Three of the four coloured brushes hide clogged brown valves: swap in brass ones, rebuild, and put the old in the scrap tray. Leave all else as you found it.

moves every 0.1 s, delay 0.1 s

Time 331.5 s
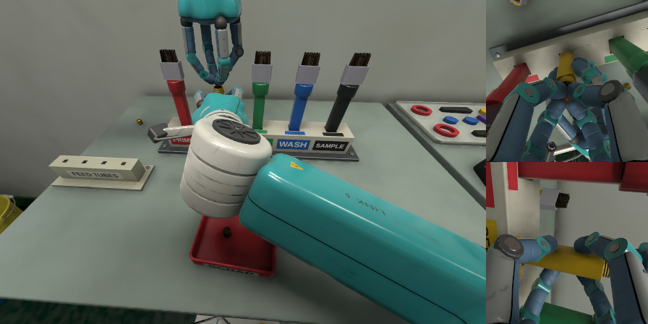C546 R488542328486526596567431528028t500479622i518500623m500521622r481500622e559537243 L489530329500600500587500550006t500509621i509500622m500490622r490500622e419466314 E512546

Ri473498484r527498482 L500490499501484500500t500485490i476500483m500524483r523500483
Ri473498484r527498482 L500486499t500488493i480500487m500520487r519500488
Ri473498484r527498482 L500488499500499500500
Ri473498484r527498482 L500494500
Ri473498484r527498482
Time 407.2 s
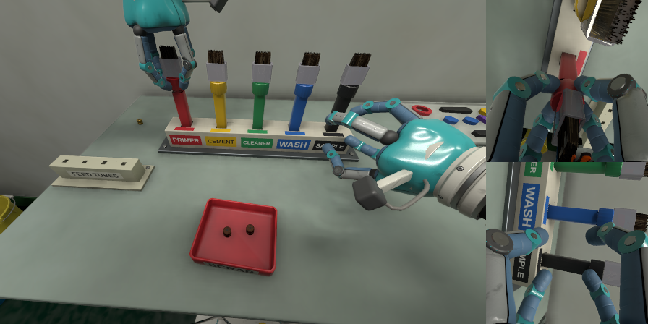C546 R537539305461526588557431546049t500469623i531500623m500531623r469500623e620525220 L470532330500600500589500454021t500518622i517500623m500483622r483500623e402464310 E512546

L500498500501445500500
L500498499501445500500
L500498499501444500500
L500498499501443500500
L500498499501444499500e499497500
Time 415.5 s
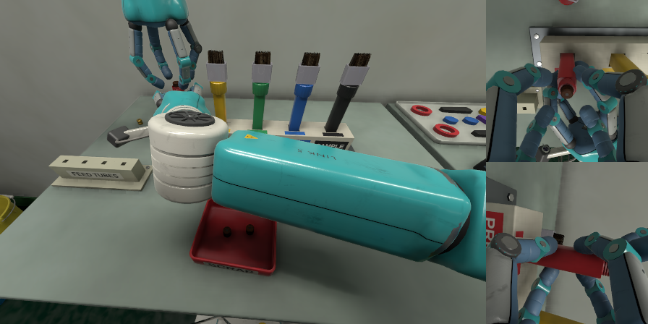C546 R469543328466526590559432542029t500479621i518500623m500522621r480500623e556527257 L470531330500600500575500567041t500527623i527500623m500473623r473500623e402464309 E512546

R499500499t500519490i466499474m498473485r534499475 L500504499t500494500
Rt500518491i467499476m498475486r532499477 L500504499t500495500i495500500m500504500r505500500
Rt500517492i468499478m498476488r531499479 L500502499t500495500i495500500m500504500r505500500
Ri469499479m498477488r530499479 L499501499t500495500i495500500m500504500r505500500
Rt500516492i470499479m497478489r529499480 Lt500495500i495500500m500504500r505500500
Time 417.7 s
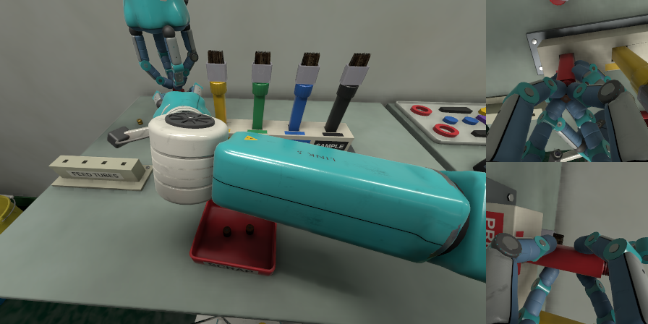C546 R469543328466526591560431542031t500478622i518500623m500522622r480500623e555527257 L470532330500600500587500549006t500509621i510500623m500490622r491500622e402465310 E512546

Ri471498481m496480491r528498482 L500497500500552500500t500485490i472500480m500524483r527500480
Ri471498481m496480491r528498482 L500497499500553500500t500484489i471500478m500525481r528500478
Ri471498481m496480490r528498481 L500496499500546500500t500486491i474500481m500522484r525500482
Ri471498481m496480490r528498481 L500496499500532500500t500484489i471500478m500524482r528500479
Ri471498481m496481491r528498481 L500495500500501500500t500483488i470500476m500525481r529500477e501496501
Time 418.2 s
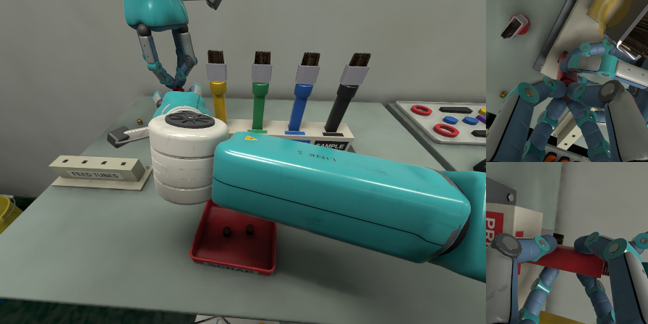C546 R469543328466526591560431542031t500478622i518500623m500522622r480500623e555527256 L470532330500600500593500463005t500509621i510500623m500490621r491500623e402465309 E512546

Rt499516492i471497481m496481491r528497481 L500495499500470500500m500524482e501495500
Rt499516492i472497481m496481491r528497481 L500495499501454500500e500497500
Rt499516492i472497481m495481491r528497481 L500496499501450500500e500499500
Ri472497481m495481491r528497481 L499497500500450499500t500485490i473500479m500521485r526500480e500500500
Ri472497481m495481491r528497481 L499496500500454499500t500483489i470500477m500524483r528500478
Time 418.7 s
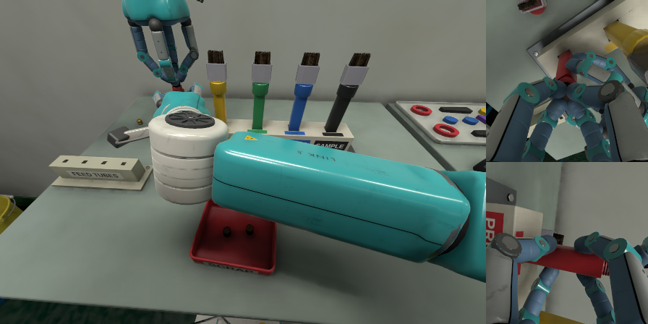C546 R469543328466526591560431542031t500478622i518500623m500522621r480500623e555527257 L470530330500600500597500525004t500509621i510500623m500491621r491500622e402463310 E512546

Ri472497481m495481491r528497481 L499495499501465500500
Ri472497481m495481491r528497481 L500492499500477500500t500486490i473500480m500521486r525500481
Ri472497481m495481491r528497481 L500488499500488500500t500489493i478500485m500516490r521500486
Ri472497481m495481491r528497481 L499486499
Rt499515493i472497481m495481491r528497481 L499490499
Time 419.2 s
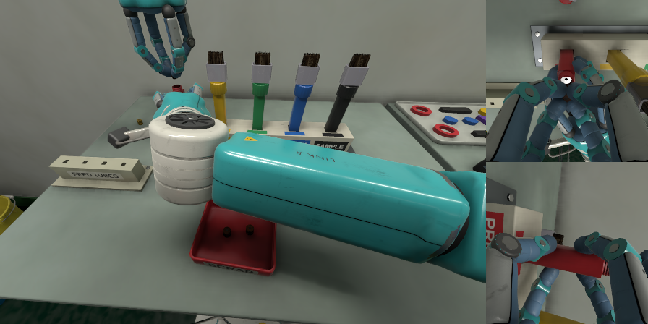C546 R469543328466526591560431542031t500478622i518500623m500522621r480500623e555527256 L470526330500600500574500567005t500509621i510500623m500491621r491500623e402462309 E512546

Ri472497481m495481491r528497481
Ri472497481m495481491r528497481
Ri472497481m495481491r528497481
Rt499512495i478498487m497486494r522498487 L500499498t500490494i479501486m500515492r520501487
Rt500504499i492499497m499495499r508499497 L503498493t500491495i481501488m500512493r518501489
R500500498t500499500i501500500m500501500r499500500 L506497487t500492495i482501489m500511494r516501490
R503498489t500498500i502500500m500502500r498500500 L509496482t500493496i484501490m500510495r515501491
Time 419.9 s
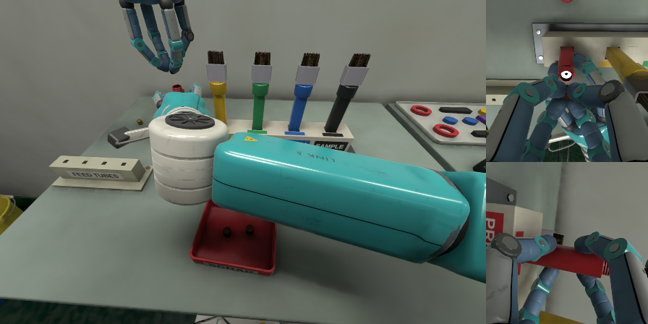C546 R469543328466526591560431542032t500478622i519500623m500523622r480500623e555527256 L471525329500600500575500567005t500509621i510500623m500490621r491500623e402461309 E512546

R508496479t500497500i503500500m500502500r496500500 L511496479i484501491m500509495r514501491
R515493468500499500500t500496500i503500499m500503500r495500500e523511490 L514496475500501500500t500494496i485501491
R522492462501498500500t500494500i511500499m500505500r491500500e531512489 L515497472t500494497i485501492m500508496r513501492
R531493465500497500500t500495501i510500500e540510488 L515498470500501500500i485501492r513501493
R539495473500497500500t500496501m500504501e545506487 L515498471500501500500i486501492r513501493
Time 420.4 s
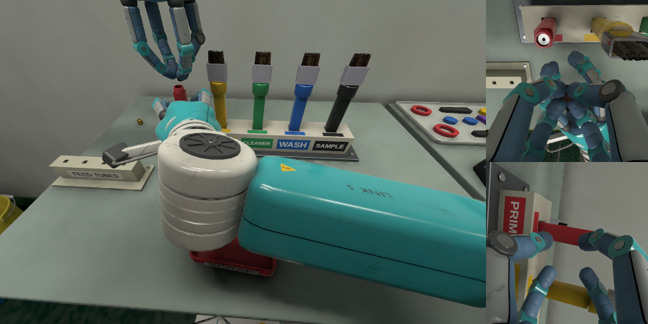C546 R475541316464526590559432543041t500473622i524500623m500527622r475500623e565531252 L477523317500600500575500566006t500509621i510500623m500490621r490500623e406460311 E512546

R545497483500498500500i503500500r497500501e549501488 L516499470500502500500i486501492r513501493
R549498490e550496488 L516499469
R549498495501499500500t500499500e549493487 L516499470500501500500
R549498496e549490485 L516500469500501500500
R550499495e547487482 L519503464500502500500
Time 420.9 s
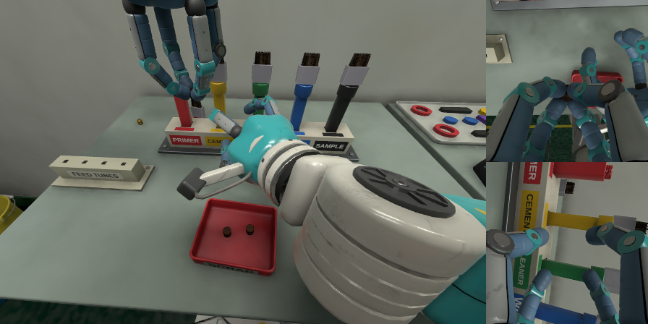C546 R500540307461526588557432545049t500469623i531500623m500531623r469500623e591531246 L486523301500600500577500564006t500510621i510500623m500490622r490500623e415461313 E512546

R550499495e545484480 L522507460500502500500
R549499495e543482479 L522515459500502500500t500494497i486501492m500507497r512501493
R544499495e538482479 L520522462500502500500i486501492r512501493
R534498496 L517530467500502499500i486501492r512501493
R524498498 L513537473500502499500i486501492m500508496r512501493e528525496
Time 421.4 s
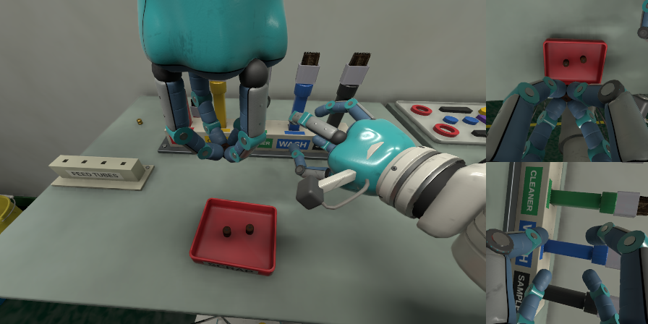C546 R526540305461526588557432545049t500468623i532500623m500531623r469500624e616522235 L497530281500600500579500561006t500509621i510500623m500489622r490500623e434466315 E512546

R513499499 L509542482500502500500i486501492r512501493
L505542490
L502535495500501500500t500494496i485501491r513501492
L500524498t500493496i484501491m500509495r514501492
L500511499i484501491r514501492
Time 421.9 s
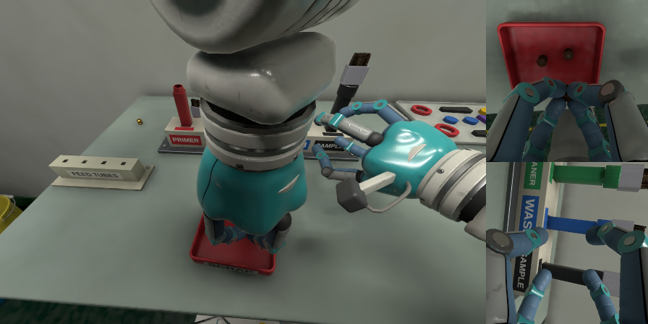C546 R533540304461525588557432545049t500468623i532500623m500531623r469500624e621519231 L502551272500600500581500559006t500509621i510500623m500489622r490500623e444480312 E512546

L500502499i484501491r514501492
Li484501490r514501492
Li484501490r514501492
L500500500i484501490r514501492
L500506500i484501491r514501492
L500513501500499500500i484501491r514501492
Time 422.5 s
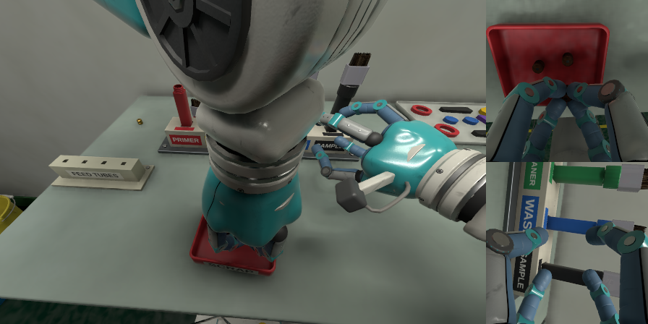C546 R532540305461525588557432545049t500468623i532500623m500531623r469500624e621519231 L502555272500600500581500559006t500509621i510500623m500490622r490500623e444483312 E512546

L500516502i484501491r514501492
L500515502i484501491r514501492
L500511501i484501490r514501492
L500507500i484501490r514501492
L500503500i484501490r514501492
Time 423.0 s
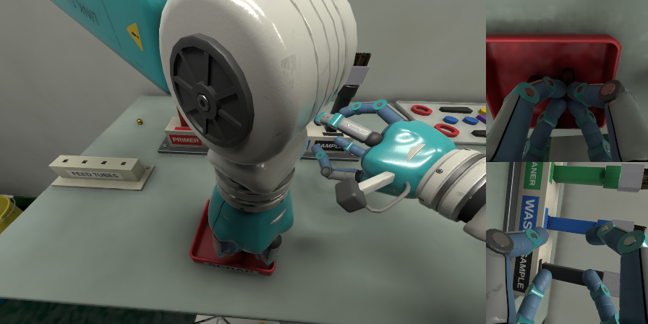C546 R532540305461525588557432545049t500468623i532500623m500531623r469500624e621519231 L502562273500600500580500559006t500509621i510500623m500490622r490500623e444487311 E512546

L499502500t500492495i483501490m500511495r515501491
Lt500491495i481501489m500512494r517501490
Li481501489r517501490
Lt500493496i486501492m500509495r513501493
Lt500498499i495500498m500503499r505500498
L499501500t500501500i501500500m500499500r499500500
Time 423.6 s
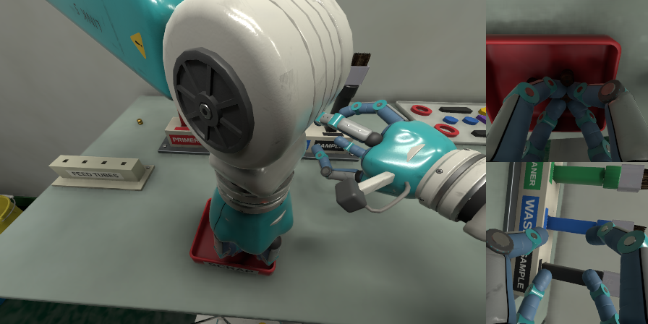C546 R532540305461525588557432545049t500468623i532500623m500531623r469500624e621519232 L502563273500600500581500559006t500509621i510500623m500490621r490500623e444488311 E512546

Lt500502500i502500500m500498500r498500500
Lt500503500i503500500m500497500r497500500
Lt500504500i504500500m500496500r496500500
Lt500510501i510500500m500491501r489500500
Lr491500500
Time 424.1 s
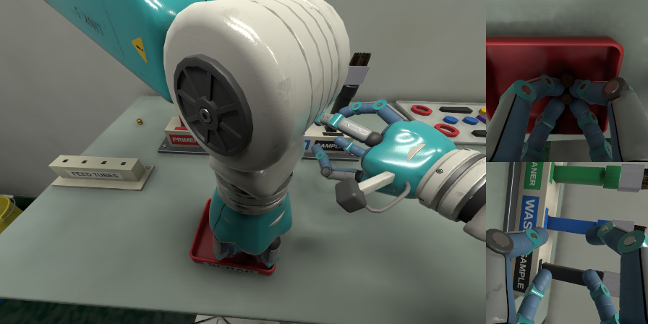C546 R532540304461525588557432545049t500468623i532500623m500531623r469500624e621519231 L502563273500600500580500559013t500513622i513500623m500487621r487500623e444488310 E512546

Lt500506501m500494501
hold
Lm500498501
L500498499
L500496499
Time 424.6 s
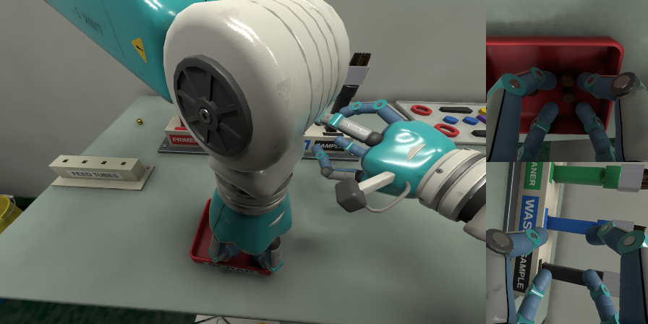C546 R532540305461525588557432545049t500468623i532500623m500531623r469500624e621519231 L502563273500600500580500559030t500522623i522500623m500479623r478500623e444488310 E512546

L499486500
L498474502
L495462505
L490455511e484467509
L483456519e475464508
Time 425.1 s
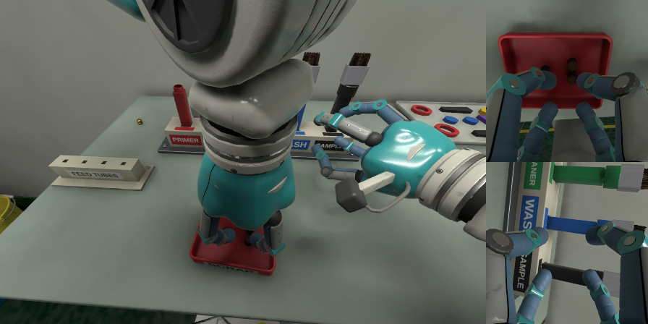C546 R532540305461525588557432545049t500468623i532500623m500531623r469500624e621519231 L500551275500600500580500559030t500522623i522500623m500478623r478500623e442481312 E512546

L476461526
L471469531
L468477534
L467483537
L466487538
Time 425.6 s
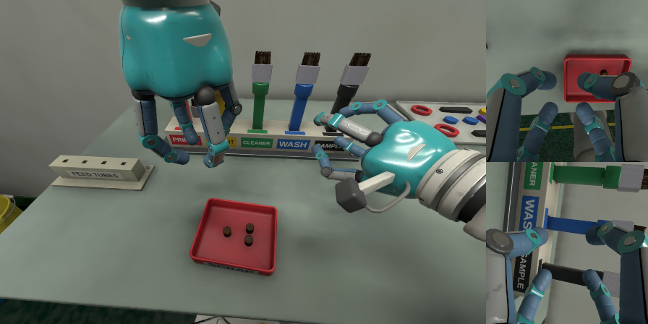C546 R532540304461525588557432545049t500468623i532500623m500531623r469500624e621519231 L486534291500600500581500559030t500522623i522500623m500478623r478500623e422465314 E512546

L465491538
L464494539
L465497539499500500500
L465499540
L465500539
